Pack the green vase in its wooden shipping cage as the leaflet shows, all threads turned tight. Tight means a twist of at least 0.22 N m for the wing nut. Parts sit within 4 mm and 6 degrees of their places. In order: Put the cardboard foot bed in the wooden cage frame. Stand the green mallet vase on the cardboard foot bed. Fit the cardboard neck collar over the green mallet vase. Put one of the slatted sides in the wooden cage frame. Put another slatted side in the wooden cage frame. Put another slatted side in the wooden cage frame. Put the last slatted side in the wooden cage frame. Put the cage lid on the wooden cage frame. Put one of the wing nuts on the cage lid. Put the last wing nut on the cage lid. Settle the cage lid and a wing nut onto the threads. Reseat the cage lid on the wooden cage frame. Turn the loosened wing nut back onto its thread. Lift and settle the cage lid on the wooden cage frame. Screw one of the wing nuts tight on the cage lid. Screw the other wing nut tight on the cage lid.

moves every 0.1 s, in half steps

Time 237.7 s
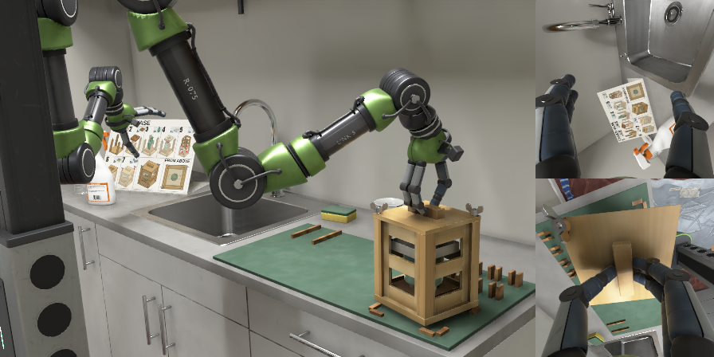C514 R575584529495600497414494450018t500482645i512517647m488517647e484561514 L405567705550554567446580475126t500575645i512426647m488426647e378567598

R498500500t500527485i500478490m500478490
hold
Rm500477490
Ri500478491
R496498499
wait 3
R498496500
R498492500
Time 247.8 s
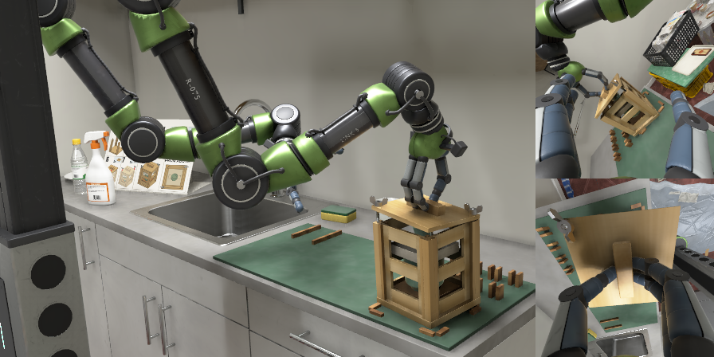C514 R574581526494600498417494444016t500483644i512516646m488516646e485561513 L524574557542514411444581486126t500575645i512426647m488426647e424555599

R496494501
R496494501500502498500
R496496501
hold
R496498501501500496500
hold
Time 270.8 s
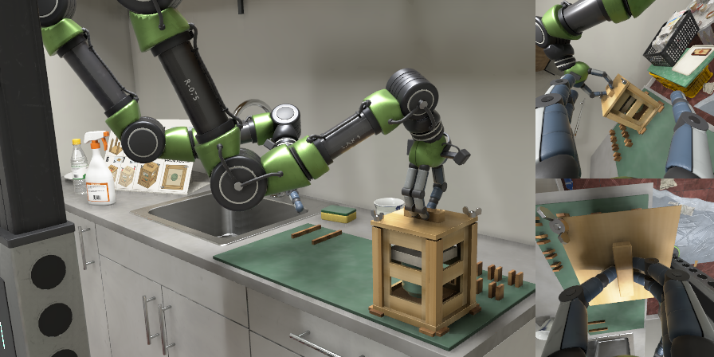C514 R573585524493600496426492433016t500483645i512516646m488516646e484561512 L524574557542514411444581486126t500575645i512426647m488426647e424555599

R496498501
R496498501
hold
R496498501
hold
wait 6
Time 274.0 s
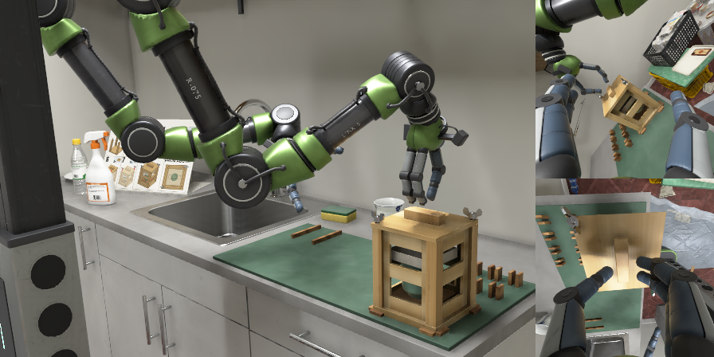C514 R573575524497600493431493428031t500476645i512524647m488524647e486561512 L524574557542514411444581486126t500575645i512426647m488426647e424555599

R479462501468446468500t500507498i500494499m500494499
R477476501461436462500t500499500i500500501m500500501
R475486500458432461500t500498500i500501500m500501500
R475488500455430463500t500497501
R476488499455430465500i500501500
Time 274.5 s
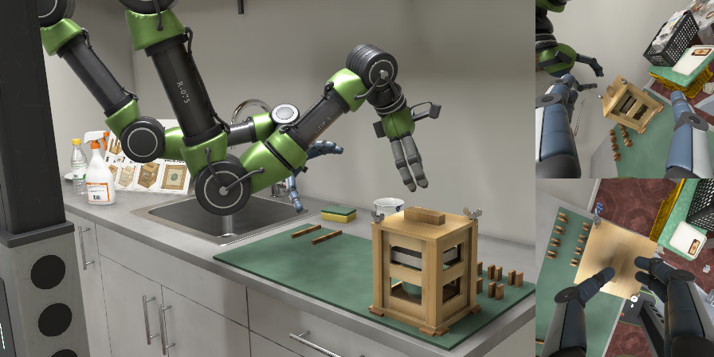C514 R569570524531591472466483407027t500477645i512522646m488522647e475564514 L524574557542514411444581486126t500575645i512426647m488426647e424555599

R476490499454428467500
R478492499453428471500
R476492497451428472500
R476492497449428472500
R476492497449428474500
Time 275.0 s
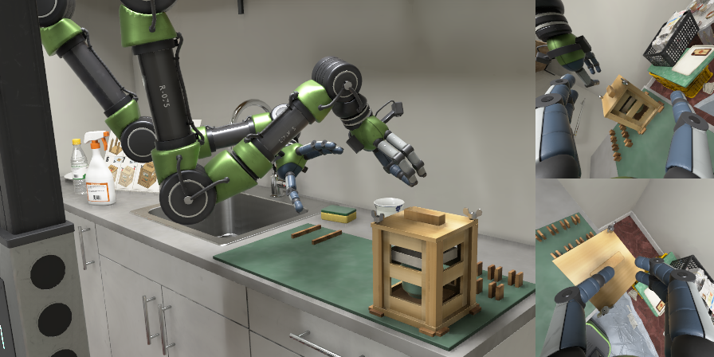C514 R566568523566569470509453412028t500477645i512522647m488522646e458567512 L524574557542514411444581486126t500575645i512426647m488426647e424555599

R476494497448430476500
R477494495448430478500
R477496495445430479500
R477496493445428481500
R477498493444428483500
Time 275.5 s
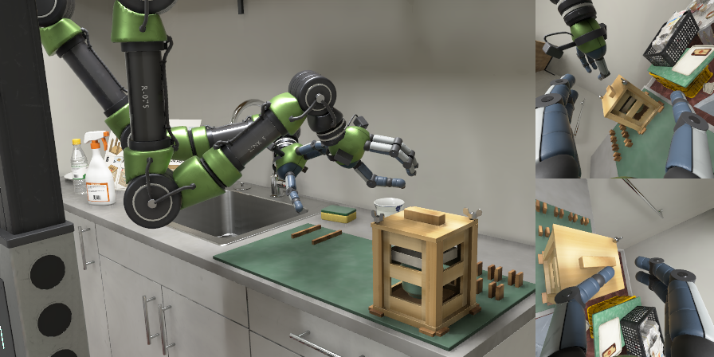C514 R562566522587547488536421451028t500477645i512522647m488522646e444567510 L524574557542514411444581486126t500575645i512426647m488426647e424555599

R477498493444428483500
R477500495444430485500
R479502495443430487500
R479504495443430489500
R479506493443430491500
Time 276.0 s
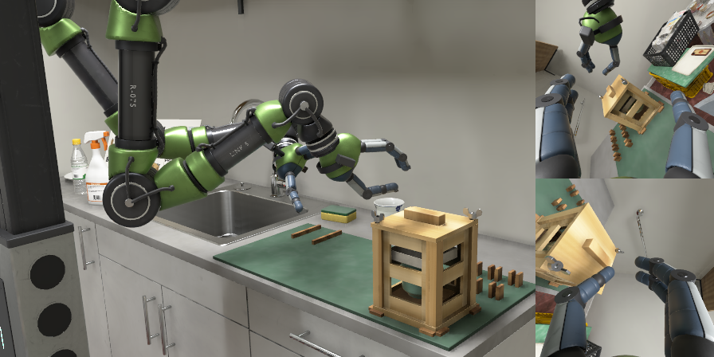C514 R558566521590539519538408508028t500477645i512522647m488522646e437566510 L524574557542514411444581486126t500575645i512426647m488426647e424555599

R479506493443428491500
R481506494442428493500
R481508494444428495500
R483510494443430497500
R482510496443428497500
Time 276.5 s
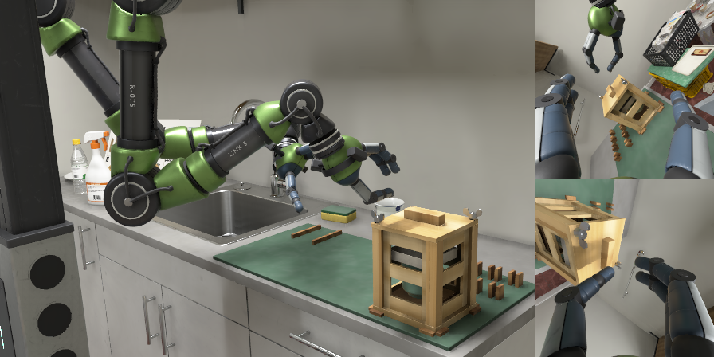C514 R554569521574549545515422560028t500477645i512522647m488522646e438566512 L524574557542514411444581486126t500575645i512426647m488426647e424555599

R482510496443428497500
R482510496445428500500
R484512496444428502500
R486512499444426503500
R486514499446426504500
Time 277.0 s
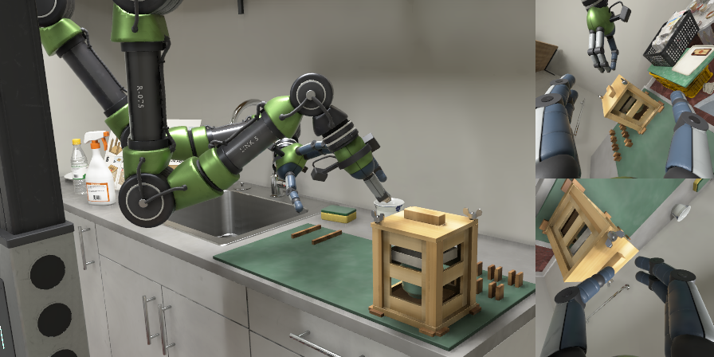C514 R551572520546571554474453584028t500477645i512522647m488522646e445567511 L524574557542514411444581486126t500575645i512426647m488426647e424555599

R486514499446426504500
R486514499447426506500
R485514501447426506500
R485514503447426508500
R485514503449426509500
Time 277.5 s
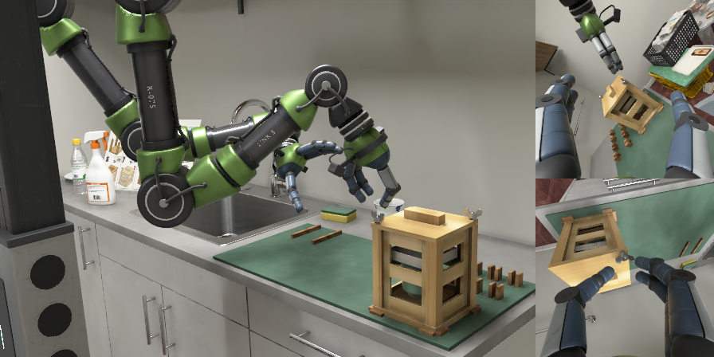C514 R548576520516591538431482570028t500477645i512522647m488522646e453567511 L524574557542514411444581486126t500575645i512426647m488426647e424555599

R485514503448426511500
R485514501452430512500
R487514501457436511500
R489510502467450509500
R491506502476464505500
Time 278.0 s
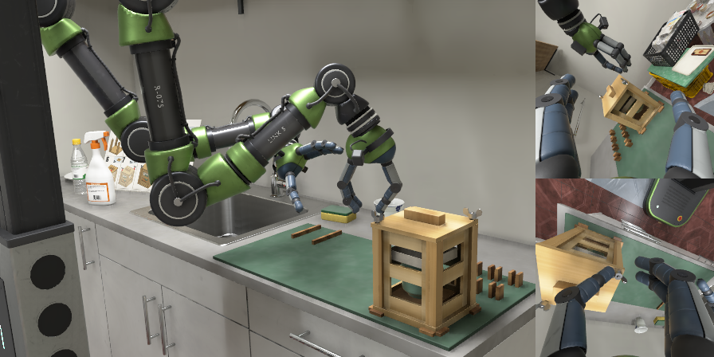C514 R545580519496600508406494533028t500477645i512522647m488522646e457567511 L524574557542514411444581486126t500575645i512426647m488426647e424555599

R494502501487480503500
hold
hold
hold
R498498498506506501500
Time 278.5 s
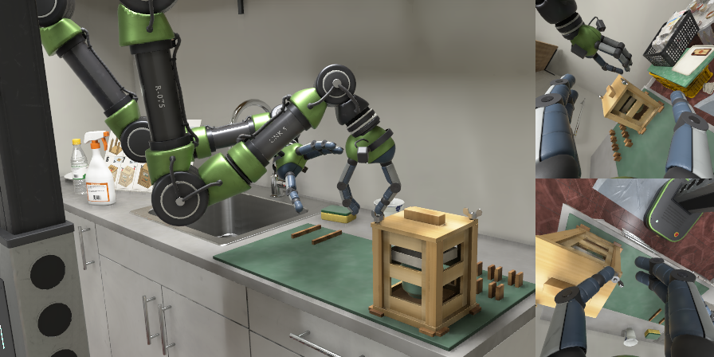C514 R545580519494600502403494524028t500477645i512522647m488522646e457567512 L524574557542514411444581486126t500575645i512426647m488426647e424555599

R501496496512516503500t500495500i500504500m500504500
R504494491523530505500t500487500i500513500m500513500
R509494490535544508500t500479500i500521500m500521500
R512494484545556510500t500475500i500526500m500526500
R514492483551564512500t500477500i500524500m500523500
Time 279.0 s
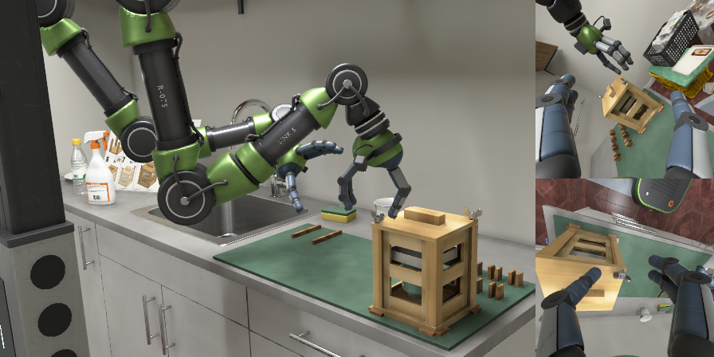C514 R547579518493596526414481547074t500454646i512545647m488545647e461567511 L524574557542514411444581486126t500575645i512426647m488426647e424555599

R515490481554568515500
R515490481556570515500
R514492483554570515500m500503500
R512494482555570513500
R510494484555570513500
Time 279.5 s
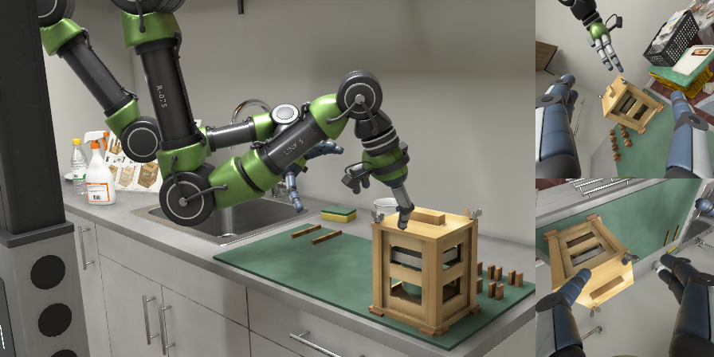C514 R551577515507577563449449569096t500443646i512556647m488556647e464566508 L524574557542514411444581486126t500575645i512426647m488426647e424555599

R510492484555570513500
R510492484554570515500
R511492486554570515500
R511494486556570515500
R511496488557570513500
